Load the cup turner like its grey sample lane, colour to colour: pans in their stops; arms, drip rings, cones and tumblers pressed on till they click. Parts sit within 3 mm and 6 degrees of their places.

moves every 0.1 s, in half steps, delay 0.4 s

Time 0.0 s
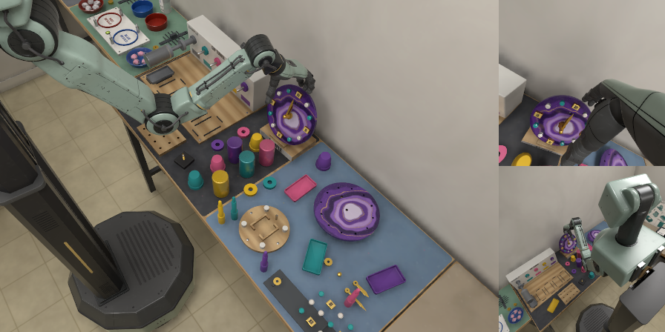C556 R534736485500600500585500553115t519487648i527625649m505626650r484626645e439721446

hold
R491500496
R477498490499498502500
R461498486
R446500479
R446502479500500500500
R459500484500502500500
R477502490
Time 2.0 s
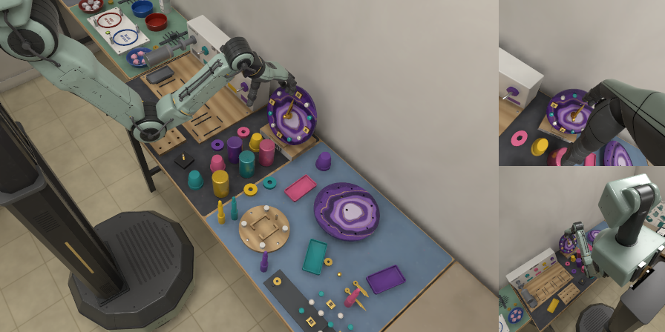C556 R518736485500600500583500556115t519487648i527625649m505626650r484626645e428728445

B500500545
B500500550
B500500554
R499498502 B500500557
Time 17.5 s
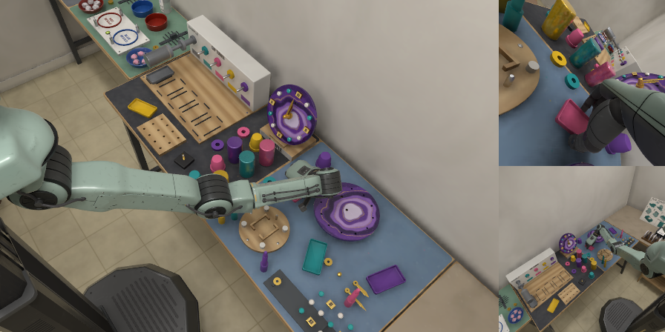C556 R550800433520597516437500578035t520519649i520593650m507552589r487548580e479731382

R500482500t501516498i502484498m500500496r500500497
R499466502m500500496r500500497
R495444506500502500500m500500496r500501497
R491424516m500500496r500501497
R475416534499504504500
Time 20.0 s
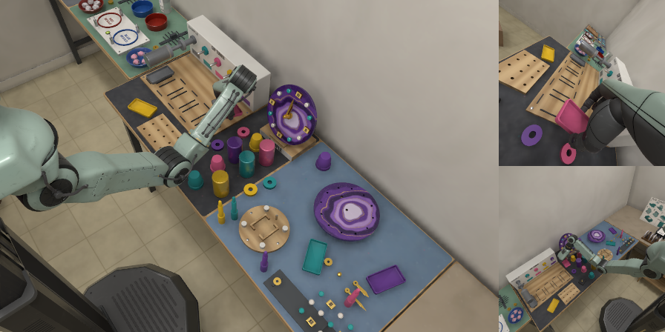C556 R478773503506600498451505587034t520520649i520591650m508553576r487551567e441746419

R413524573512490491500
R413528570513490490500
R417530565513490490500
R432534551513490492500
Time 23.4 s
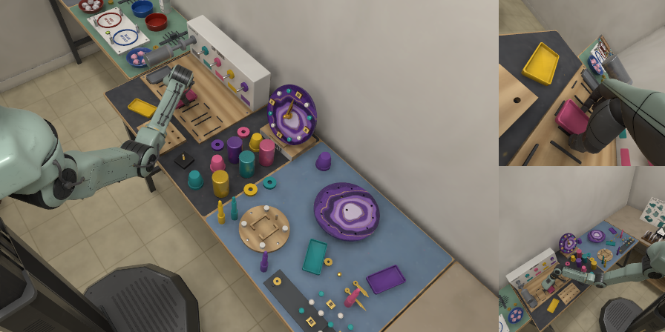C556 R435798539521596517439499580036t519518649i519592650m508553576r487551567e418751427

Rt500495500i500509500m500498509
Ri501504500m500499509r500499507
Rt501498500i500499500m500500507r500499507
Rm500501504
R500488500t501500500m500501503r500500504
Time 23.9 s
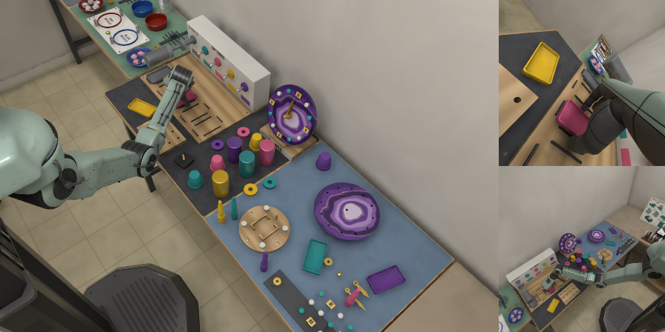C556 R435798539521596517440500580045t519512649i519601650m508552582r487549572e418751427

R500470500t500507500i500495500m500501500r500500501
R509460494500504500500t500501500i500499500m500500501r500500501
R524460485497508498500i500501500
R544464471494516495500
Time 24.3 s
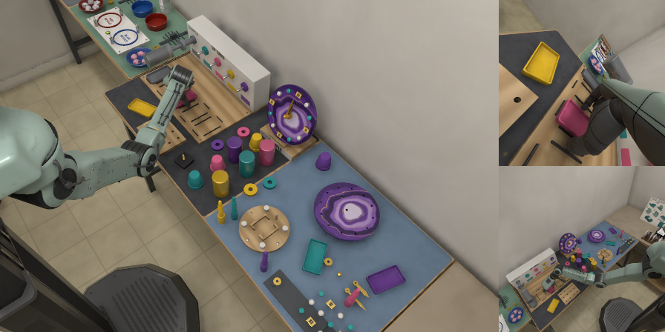C556 R435797539521596517440500580046t520511649i519600650m508552589r487548579e418751427

R568462456493524492500t500499500
R582460444492530491500
R588460436490534493500
R587464430490536493500
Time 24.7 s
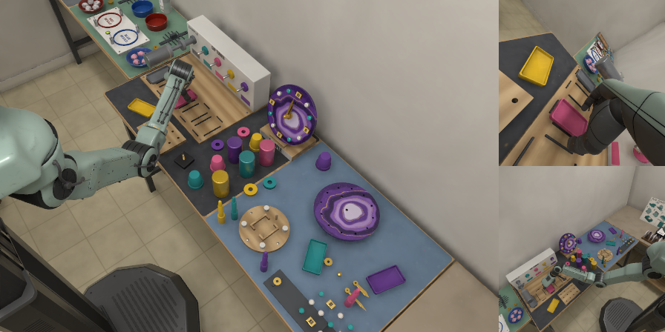C556 R441789535524596513445502584044t519513649i519599650m508552590r487548580e419751426

R587468427492536491500
R585470423492538491500
R584472421492540491500
R583472419493540492500
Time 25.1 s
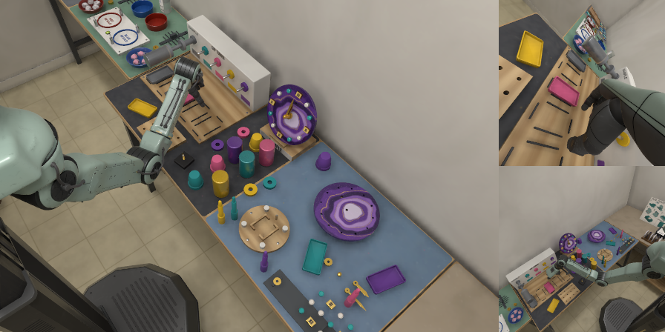C556 R457781523530595503464509593044t519513649i519600650m508552590r487548580e422753423

R579476417492540494500
R577480413492540494500
R579482411495540494500
R577484410495542494500
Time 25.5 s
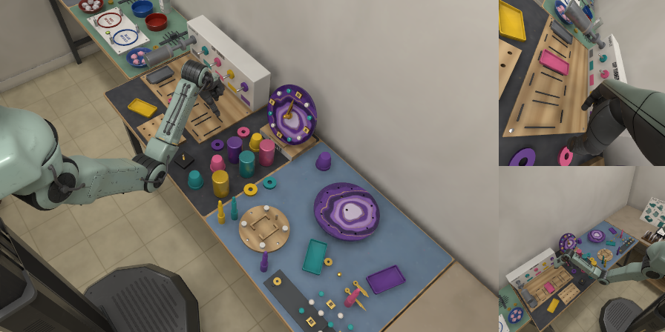C556 R478773503534593487497515599044t519513649i519600650m508552590r487548580e427756416

R575486406494544495500
R573490405495544496500
R573494405496544495500
R572498404496544495500
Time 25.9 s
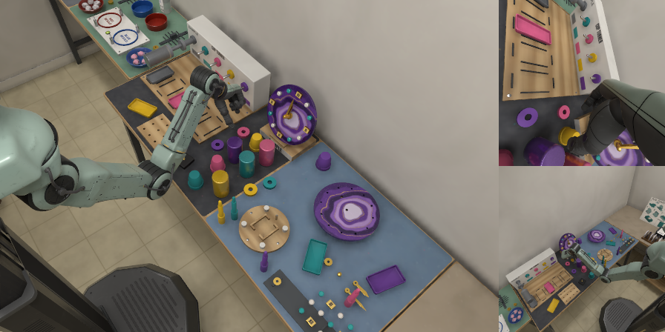C556 R495769483531591473528518594044t519513649i519600650m508552590r487548580e431758411

R573502402495544496500
R573506402495544496500
R570508403495546494500
R569512401495546494500
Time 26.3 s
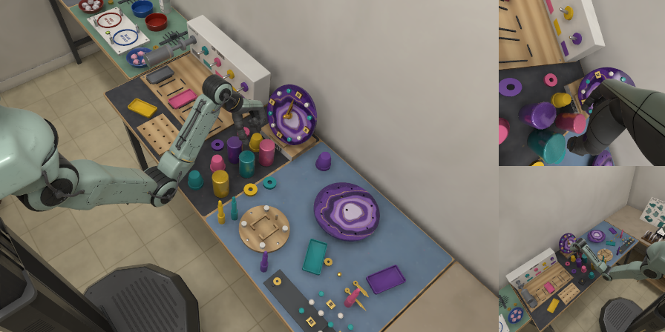C556 R511767461523590462558518579044t519513649i519600650m508552590r487548580e436758405

R569516401496544495500
R567520400498544493500
R567524400496544492500
R565526399496544492500
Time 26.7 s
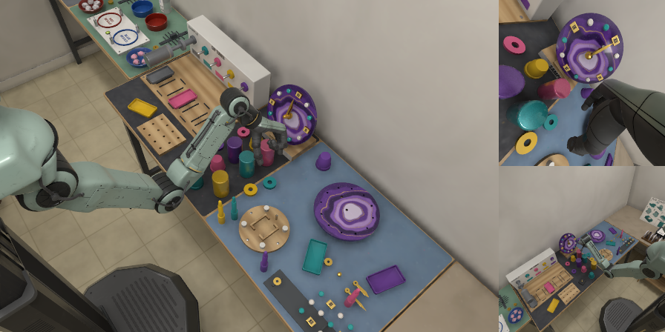C556 R526769439511588454582518554044t519513649i519600650m508552590r487548580e442758400

R563530399496542492500
R560532400496542489500
R557536398496540489500
R554540398496540489500
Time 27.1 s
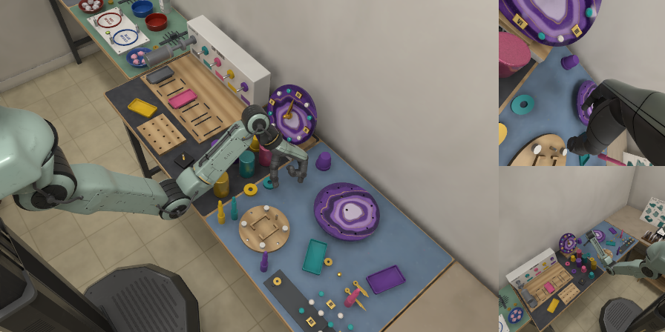C556 R540774416498587451596515523044t519513649i519600650m508552590r487548580e448757394

R551542398497538488500
R543542405497534488500
R533542420496530489500
R522540444497520490500
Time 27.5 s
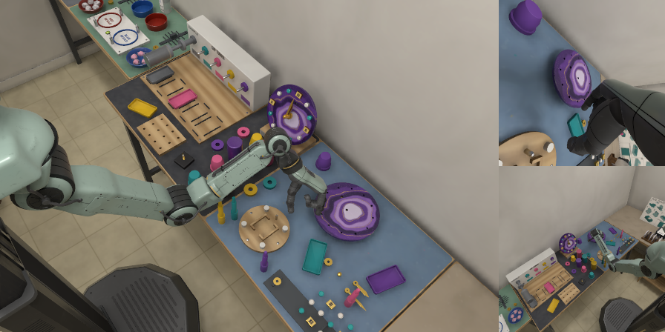C556 R552782394488586451599509491044t519513649i519600650m508552590r487548580e454755388

R512536474498508493500
R503526492
R500512500500500500500
R499502502500500500500
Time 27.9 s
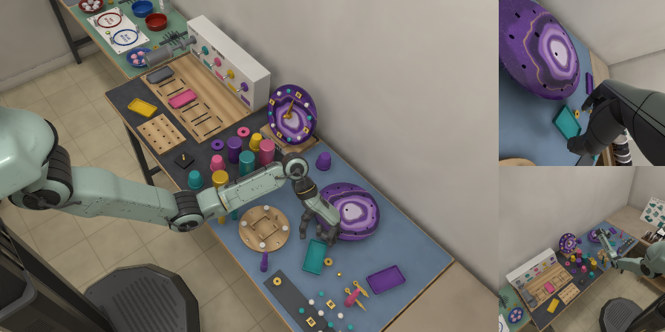C556 R559791376483587453595501469044t519513649i519600650m508552590r487548580e458754383

hold
hold
hold
R502514504
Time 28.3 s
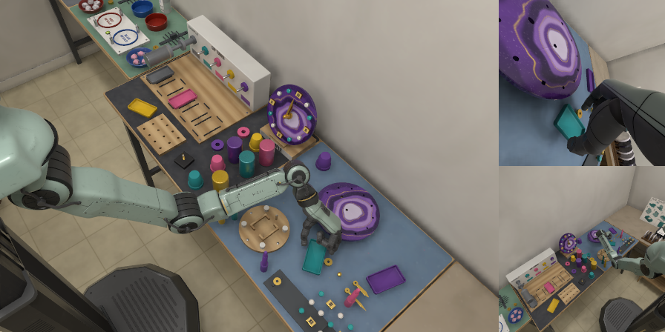C556 R559794375484586452595500468044t519513649i519600650m508552590r487548580e458754382

R501528506501500498500
R499532504
R499528502
R500516500
R500504500
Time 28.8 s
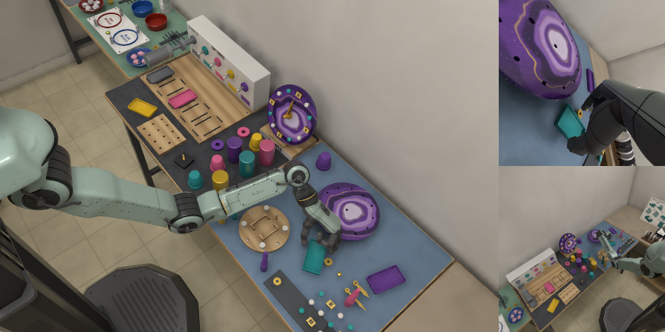C556 R559795376484586452595500468044t519513649i519600650m508552590r487548580e458754382

hold
hold
Rt500504500i500497500
Rt500507500i500493500
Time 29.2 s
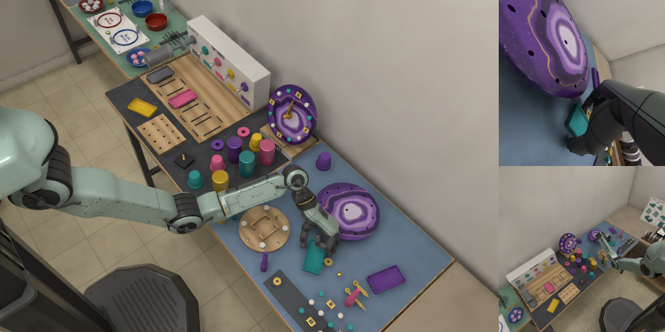C556 R559801376484587453595499468044t519512649i519600650m508552590r487548580e457754382

Rt500510500i500490500
Rt500505500i500494500
Rt501504500i501496500m500500499r500500499
Rt501509499i501491499m500500496r500500497
Rt502515498i502486498r500500496
Rt501515498m500500496r500500496
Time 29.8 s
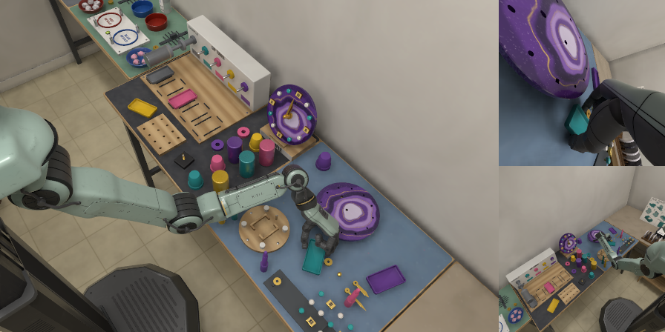C556 R559801376484587453595499468035t519519649i519593650m508552590r487548580e457754382

R500492500t501517497i502484497m500500496r500500496
R500476500m500500496r500500497
R497460510500496500500m500500496r500500497
R492448531500492500500m500500496r500501497
R481440556499486502500
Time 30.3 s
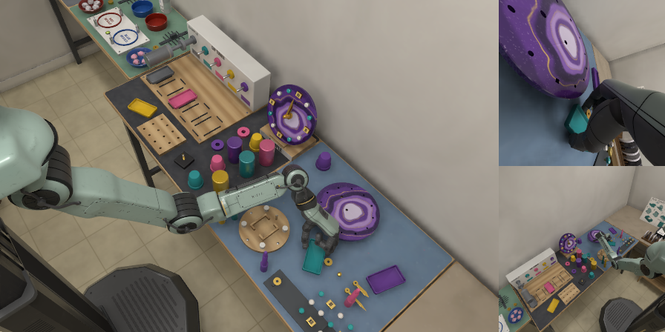C556 R559800376484587453595499468033t519520649i520592650m508553584r487548575e457754382

R470436577498478503500t501516498m500500497r500501497
R459440589496472505500
R452446594495470506500m500501497r500501498
R447454595497468508500
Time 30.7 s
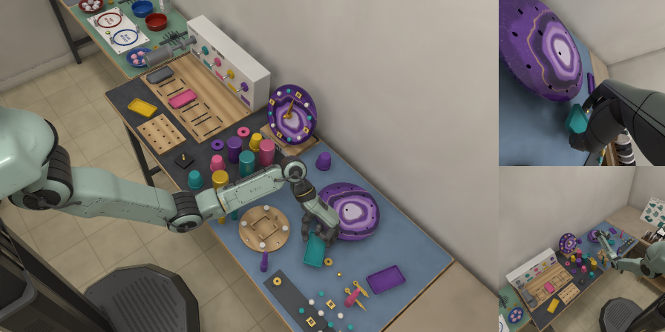C556 R558791381487587452596499472033t519520649i520592650m508553580r487549571e456755383

R443460597498466509500r500502499
R438466596496462509500
R435470597496460509500
R433476597496460509500
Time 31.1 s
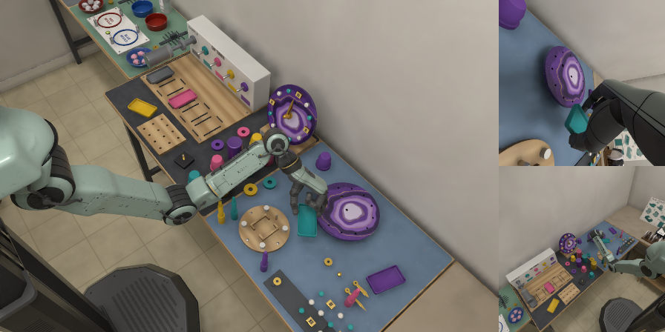C556 R548777403496585448600503497033t519520649i520591650m508553576r487550569e450757392

R431482596496458509500
R428488596496456509500
R428490596494454508500
R428494596494454508500
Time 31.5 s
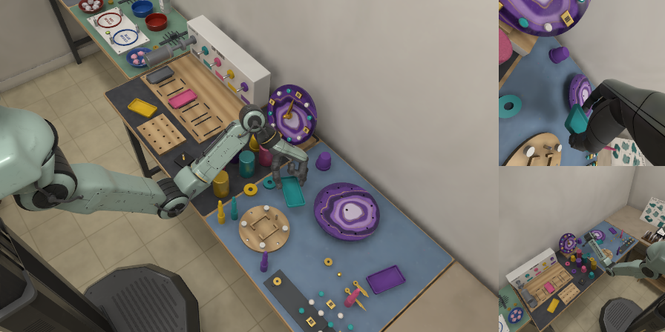C556 R534770425508583445596509527033t519520649i520591650m508554576r487552568e443759398

R428498596494454508500
R428504596495452506500
R428506593494452505500
R426508592494452505500
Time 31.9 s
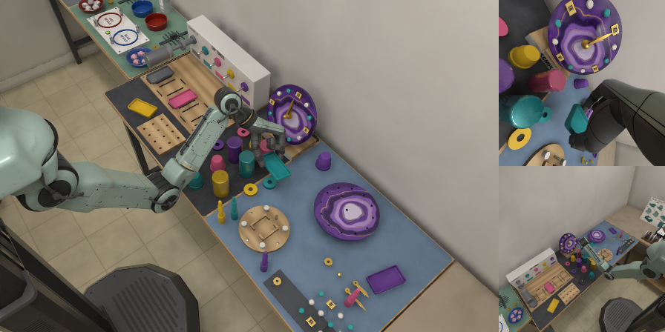C556 R519767446522582447580516557033t519520649i520591650m508554576r487552568e435760404

R427510595496452505500
R426514592499454504500
R427516591499456504500
R426516589500456503500
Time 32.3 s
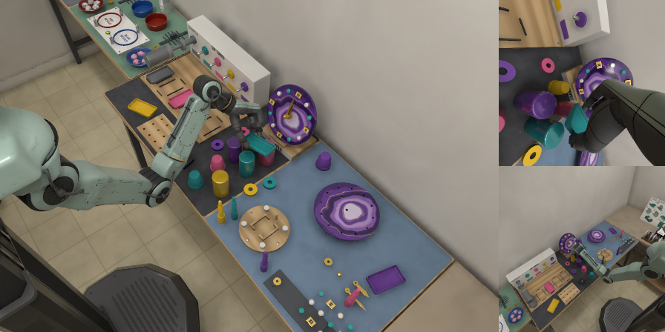C556 R504768467538580453554522581033t519520649i520591650m508554576r487552568e428760409

R425518587500458503500
R424520585500460503500
R422520584502460504500
R421520583505462504500
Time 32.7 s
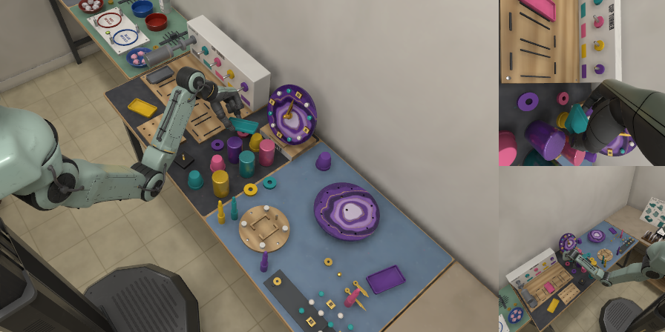C556 R488771488550580467523525594033t519520649i520591650m508554576r487552568e422760413

R422522581506464505500
R419522579506464505500
R417522578508466506500
R415522574510468507500
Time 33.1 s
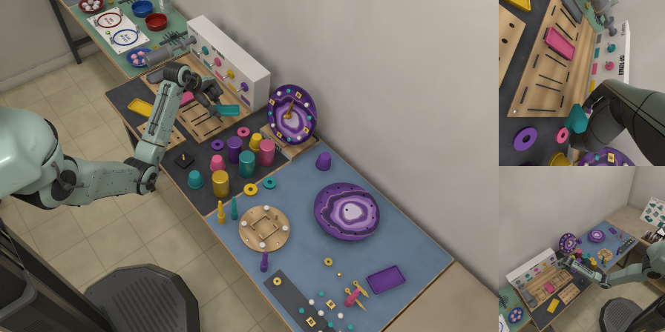C556 R471776507556581483494524597033t519520649i520591650m508554576r487552568e417758417

R413522573510468507500
R413522570510470507500
R411522569511474508500
R413522567513476510500
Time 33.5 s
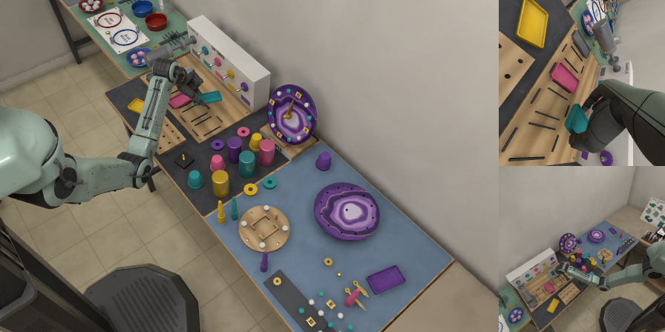C556 R452780525555583501468519593033t519520649i520591650m508554576r487552568e413757422

R412522564513476512500
R420524557513480512500
R435522547513486510500
R457526530510490507500
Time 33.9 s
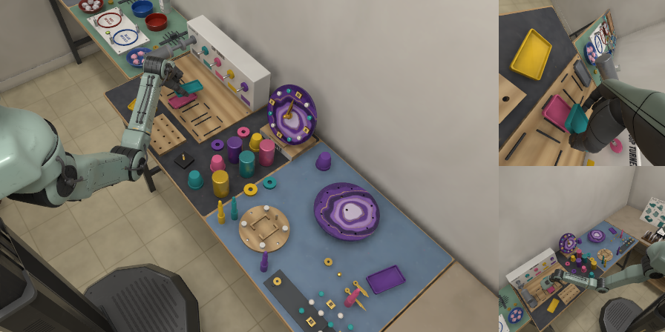C556 R432785541549585518449511585033t519520649i520591650m508554576r487552568e408754426

R480528513
R495524504t502517498i501484498
hold
hold
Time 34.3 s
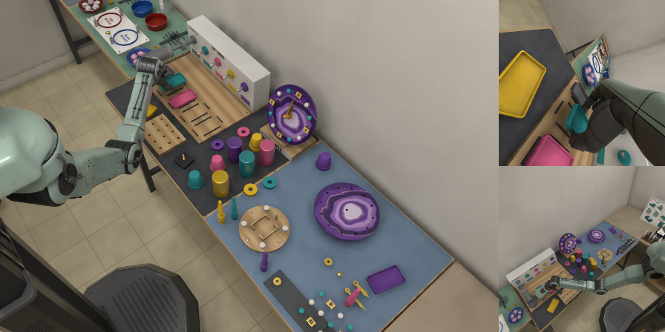C556 R418790552540586530439501579033t519520649i520591650m508554576r487552568e405751429

R503500500502500501500
hold
hold
hold
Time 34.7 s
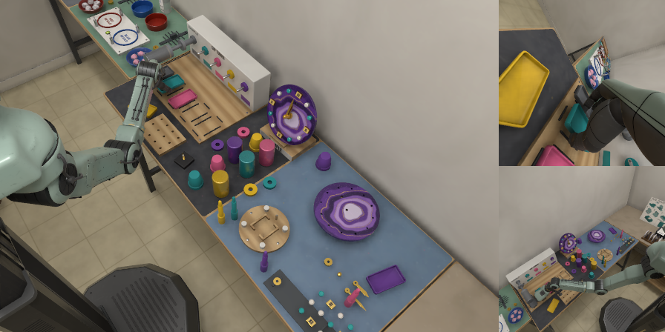C556 R417794553539587531438500579033t520520649i519592650m508554576r487552568e405752429

R500512500500498497500
R502522501502496494500
R500522500
R500518500
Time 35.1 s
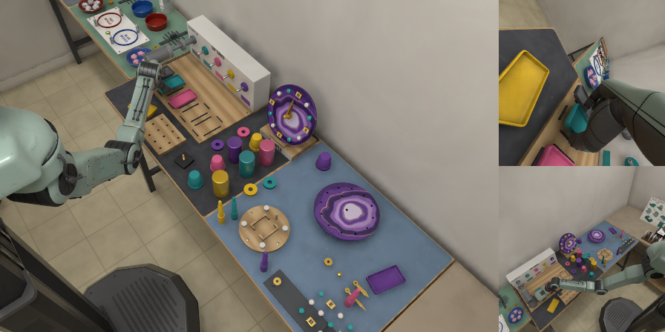C556 R417794553539587531438499579033t520521649i519592650m508554576r487552568e405752429

R500510500
hold
Rt500516497
hold
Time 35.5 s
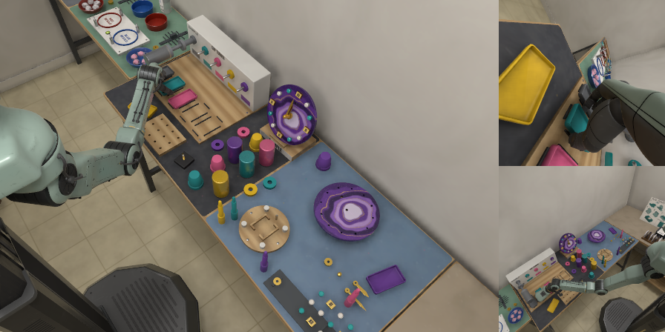C556 R417798553541585533437500578033t520520649i519592650m508554576r487552568e405752428

hold
Rt500508499i501492499
Rt501500500i501500500
Ri500501500
Rt500499500
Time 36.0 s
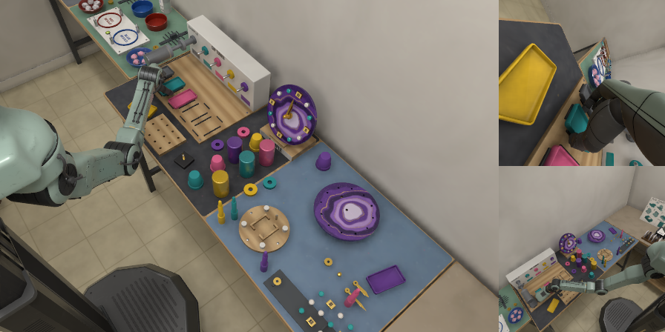C556 R417798553541585533437500578033t519520649i519592650m508554576r487552568e405752428

Ri500501500
Rt500499500i500501500
Rt500495500i500505500m500500501r500500501
Rt501492500i501508500m500499506r500498505
R500502500t500494500i501508500m500500507r500497508
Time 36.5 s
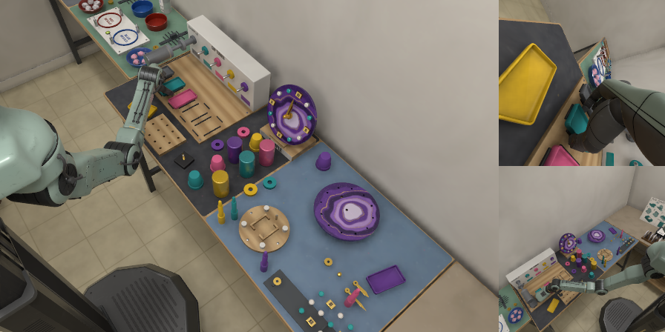C556 R417798553541585533437500578036t520518649i519593650m508554576r487552568e405752428

Ri501503500m500500507r500497508
R500488500t501498500i500499500m500500507r500499506
R500466500m500499506r500500504
R516454492499506502500t500506500i500496500r500500502
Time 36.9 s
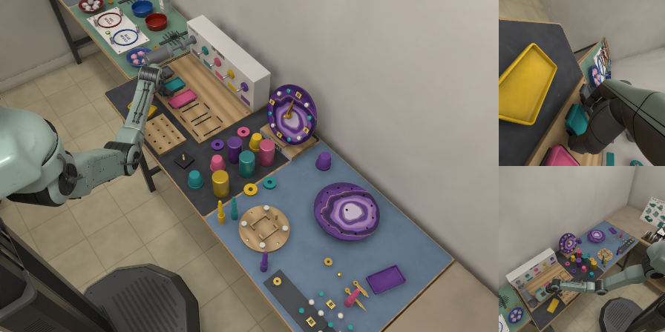C556 R417798553541585533437500578044t519513649i519600650m508553579r487550571e405752428

R542458474496514505500t500512500i501491500m500500499r500500498
R572462457494524508500t499501500i500499500m500500501r500500501
R598460443492534511500t500496500i500503500
R610462433492542511500
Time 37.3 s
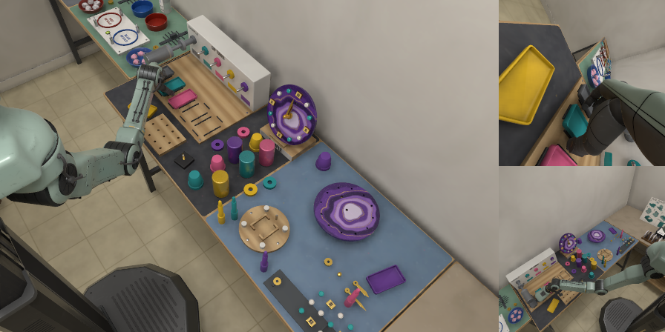C556 R417794553541585533437500578046t520511649i519600650m508552588r487549579e405752428

R615466426492544511500
R613468422493546512500
R613470419496548512500
R612472417496550512500
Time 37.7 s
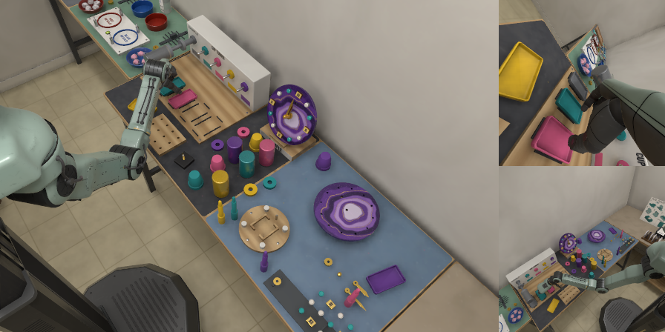C556 R435785542540589520455500589042t519514649i520599650m508552589r487549580e411755424

R612472414498550513500
R610476413500550513500
R610478410502552511500
R607480407503554512500
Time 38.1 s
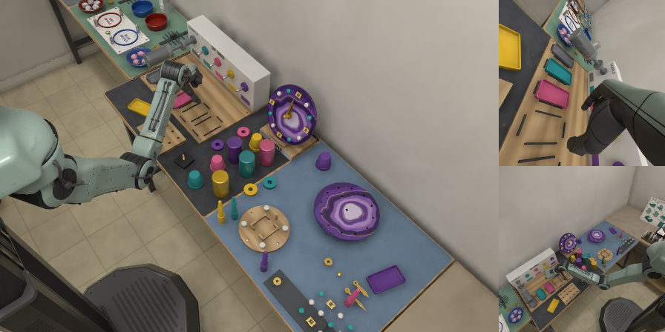C556 R459778523535594504489500599044t520512649i520600650m508552589r487549580e419758418

R608482406503556512500
R607484403506556512500
R607484403508558509500
R606486402508558509500
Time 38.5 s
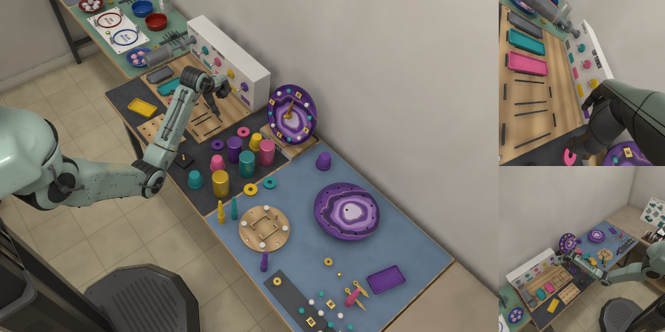C556 R483773503524597494527499596044t520512649i520600650m508552589r487549580e427759411

R606488402511558508500
R605490399512558507500
R604494398514558505500
R604496398515558504500
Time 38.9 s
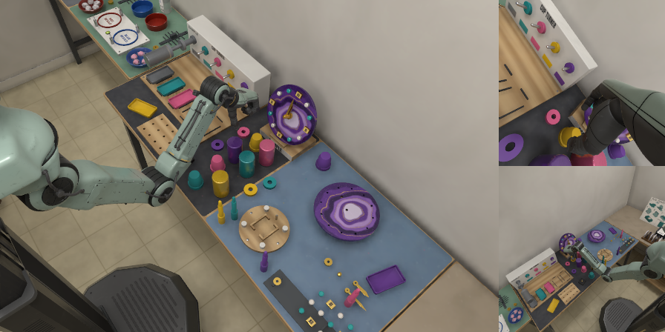C556 R505770482512599492565498576044t520512649i520600650m508552589r487549580e436759405

R601498398516556502500
R601500395516554499500
R598500396517554498500
R596502395518554496500
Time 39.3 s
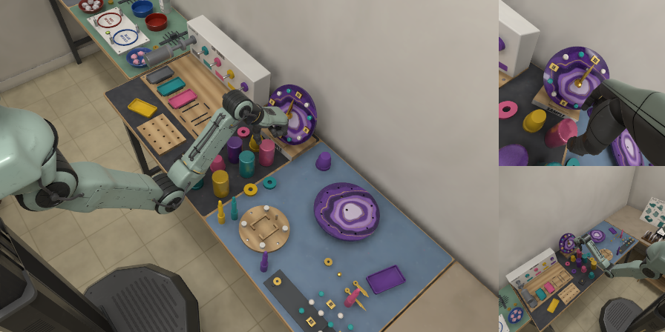C556 R528768460504600500592497540044t520512649i520600650m508552589r487549580e444758398

R595504393518552493500
R591508391516550492500
R589510391517548490500
R585512389518548489500
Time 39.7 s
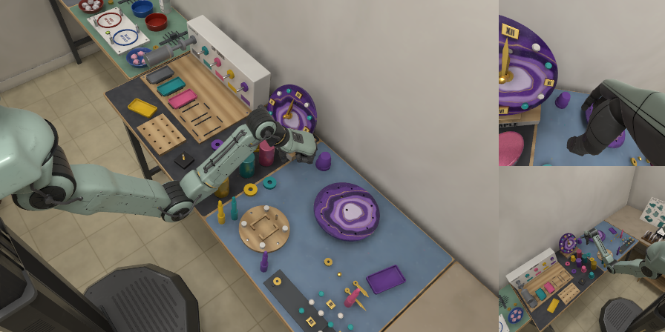C556 R550768437505599512600495499044t520512649i520600650m508552589r487549580e452756390

R582514387520546487500
R581516385518546486500
R578518386516544485500
R573522385518542483500
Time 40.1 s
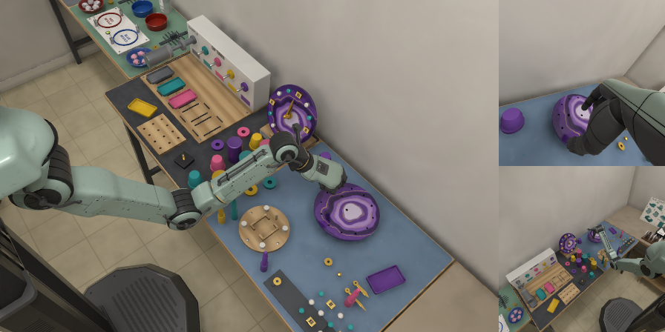C556 R570770413516596522592493461044t520512649i520600650m508552589r487549580e458754382

R570528383520542480500
R567532380520542477500
R561540381520540477500
R553550392520534477500
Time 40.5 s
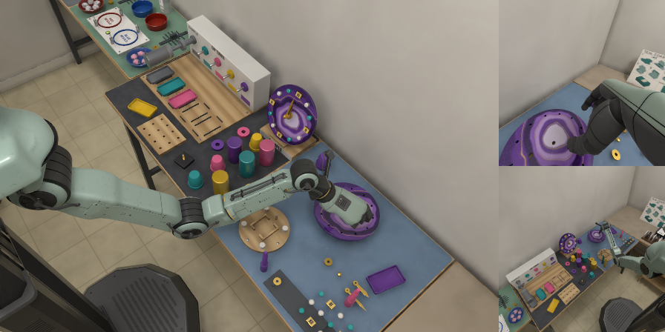C556 R588773388534590527573493432044t520512649i520600650m508552589r487549580e464750374

R541564411518528479500
R528564439515520484500
R512558474507510490500
R502540494
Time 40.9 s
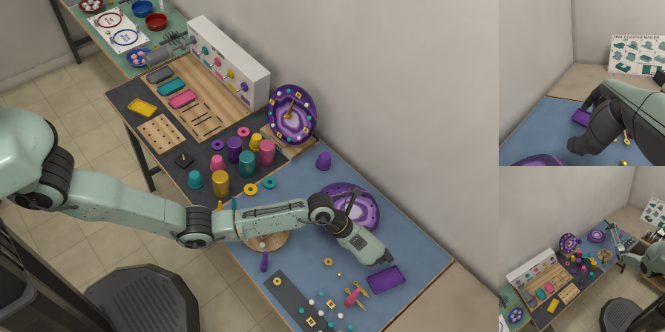C556 R604781362555579527548496412044t520512649i520600650m508552589r487549580e469746365

hold
hold
hold
hold
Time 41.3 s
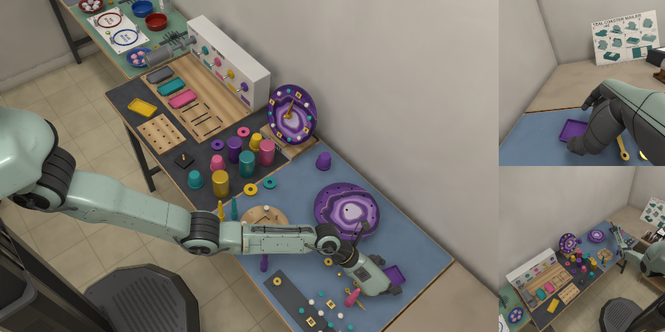C556 R609793350565571527537501407044t520512649i520600650m508552589r487549580e472743362

hold
R502514504
R502528507
R501532506500502500500
R499526502
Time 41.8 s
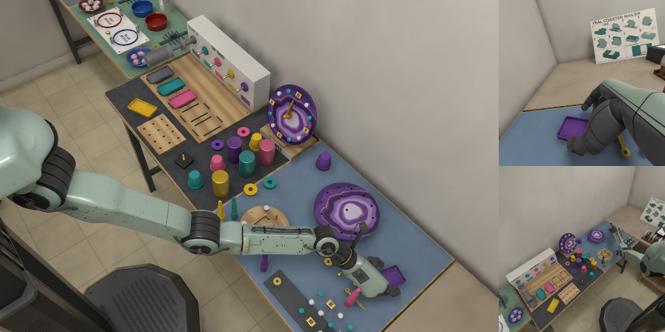C556 R609794350566571526537500407044t520512649i520600650m508552589r487549580e472743362

R500514500
hold
R500510500
hold
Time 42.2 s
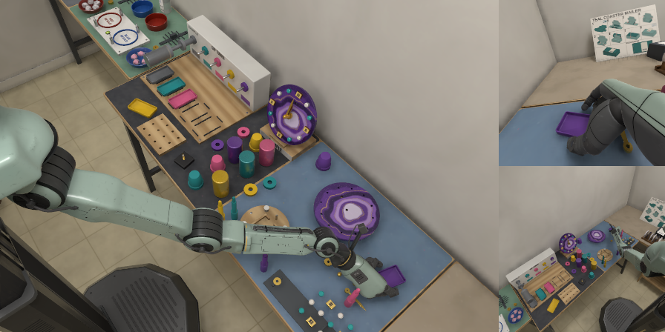C556 R610799351566571526536500407044t520512649i520600650m508552589r487549580e475740363

hold
hold
hold
Rt500504500i500497500
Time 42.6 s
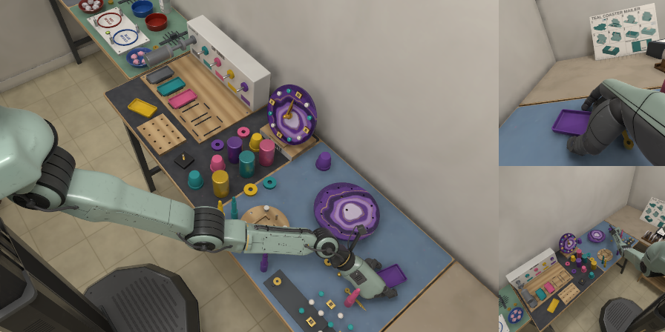C556 R609801351566571526536500407045t520512649i520600650m508552589r487549580e475740363

Rt500508500i500493500
Rt500511500i500490500
Rt500505500i500494500
Rt500503500r500500499
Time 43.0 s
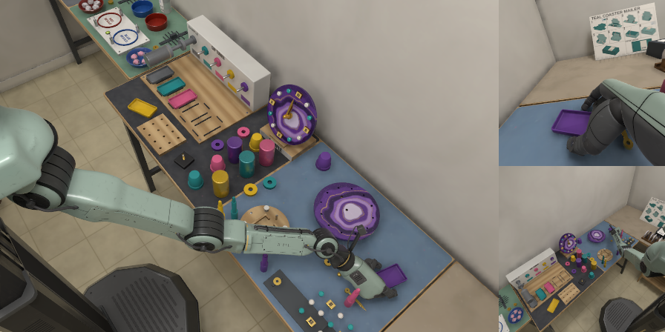C556 R609801351566571526536500407045t520512649i520600650m508552589r487549580e475740363

Rt500509499i501491499m500500497r500500496
Rt501515498i502486498m500500496
Rr500500496
R500492500t501516497i502484497m500500496r500500497
R500476500m500500496r500500497
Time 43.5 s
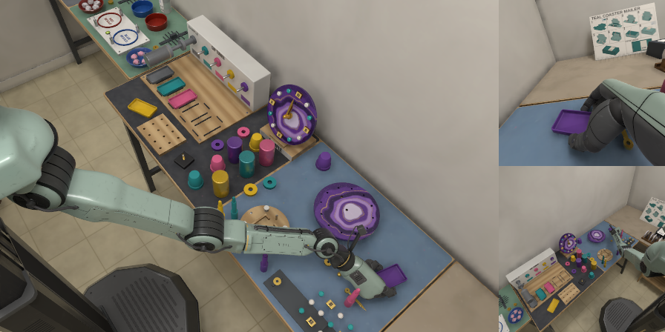C556 R609801351566571526536500407035t520519649i519593650m508552589r487549580e475740363

R496462509m500500496r500500497
R489454524499500502500m500500496r500501497
R478452546495498504500
R465454571492496504500m500500496r500501497
